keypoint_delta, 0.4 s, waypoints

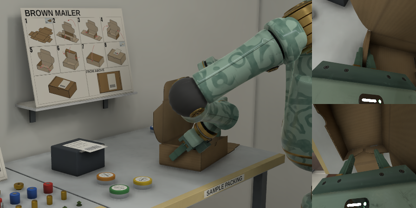R 180 409 1649, 0 100 0, -88 0 48, 59. L 61 443 1480, -62 70 35, 49 0 87, 9. Base. Camera 1280, 0 19 98, 100 -1 0

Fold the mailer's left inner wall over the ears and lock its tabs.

R501510500495500502503499498 L500501502497499495502499504 B500500500
